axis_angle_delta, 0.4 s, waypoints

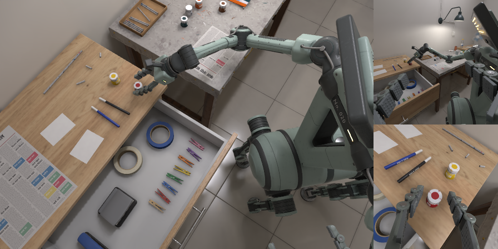R 688 -325 201, 73 -14 -67, -18 -98 0, 56. L 378 253 447, 8 -99 -7, -96 -10 25, 116. Camera 612 197 1065, -7 -36 -93, -98 19 0

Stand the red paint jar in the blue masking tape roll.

right position: 0.0 0.1 0.1; gripper: 2.6
left position: 0.0 0.0 0.0
